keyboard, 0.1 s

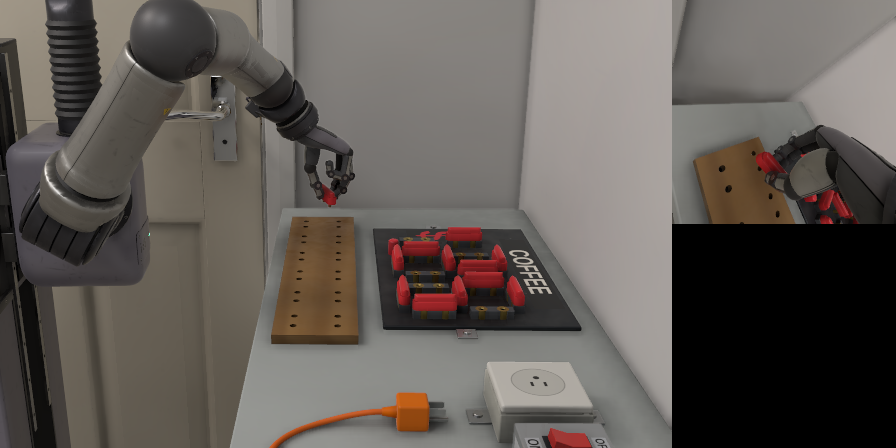R -11 366 1212, 0 100 1, 93 0 38, 9, tips 13 27 104, 20 48 105, 6 48 106, -8 34 50. Base. Camera 426, 0 33 94, 100 0 0

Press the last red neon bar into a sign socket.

> d12 s6 q7 x9
